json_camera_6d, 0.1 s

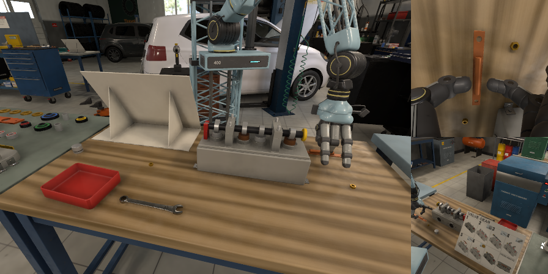R 419 39 710, -3 92 38, -22 37 -90, 24, tips 0 -25 158, 30 115 164, 0 22 160, -30 118 163. Base. Camera 394, 0 -88 -47
{"arm": {"position": [0.419, 0.039, 0.710], "rotation": [0.975, 0.107, -0.194, -0.220, 0.369, -0.903], "gripper": 0.024, "thumb": [0.000, -0.025, 0.158], "index": [0.030, 0.115, 0.164], "middle": [0.000, 0.022, 0.160], "ring": [-0.030, 0.118, 0.163]}, "base": [0.000, 0.000, 0.000]}

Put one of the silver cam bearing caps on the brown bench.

{"arm": {"position": [0.418, 0.021, 0.700], "rotation": [0.975, 0.109, -0.193, -0.220, 0.371, -0.902], "gripper": 0.024, "thumb": [0.000, -0.024, 0.158], "index": [0.030, 0.124, 0.157], "middle": [0.000, 0.023, 0.160], "ring": [-0.030, 0.123, 0.158]}, "base": [0.000, 0.000, 0.000]}
